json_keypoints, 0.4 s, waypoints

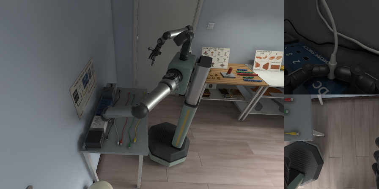R 411 -275 310, 30 13 -95, 43 -91 1, 126, tips 0 -75 145, 23 74 147, 0 74 147, -23 74 147. L 518 403 37, 31 -65 -69, -28 63 -72, 4, tips 0 12 128, 23 -78 145, 0 -10 130, -23 -78 145. Base. Camera -69 1124 1016, 29 -72 -63, -91 -41 5
{"right": {"points": [375.4, -291.3, 423.3, 379.9, -209.2, 309.5, 442.0, -341.4, 310.3], "thumb": [0.0, -75.3, 145.1], "index": [23.0, 73.6, 146.7], "middle": [0.0, 73.6, 146.7], "ring": [-23.0, 73.6, 146.7]}, "left": {"points": [481.1, 481.7, 119.9, 514.3, 410.9, 28.1, 521.2, 395.5, 45.7], "thumb": [0.0, 12.4, 127.9], "index": [23.0, -77.5, 145.1], "middle": [0.0, -9.8, 130.4], "ring": [-23.0, -78.2, 144.6]}, "base": [0.0, 0.0, 0.000]}

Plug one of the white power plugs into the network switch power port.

{"right": {"points": [374.9, -292.1, 423.4, 379.4, -209.9, 309.5, 441.6, -342.1, 310.3]}, "left": {"points": [496.9, 486.5, 120.3, 530.2, 414.6, 29.6, 535.6, 401.8, 44.0], "thumb": [0.0, -5.7, 115.0], "index": [23.0, -78.3, 145.1], "middle": [0.0, 20.8, 103.4], "ring": [-23.0, -77.8, 144.8]}, "base": [-0.2, -0.1, 0.001]}
